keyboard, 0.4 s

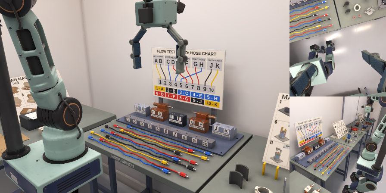R 30 128 673, 0 100 0, 75 0 -66, 138. Base. Camera 572, -1 29 96, 100 4 0

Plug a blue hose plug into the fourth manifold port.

> f37
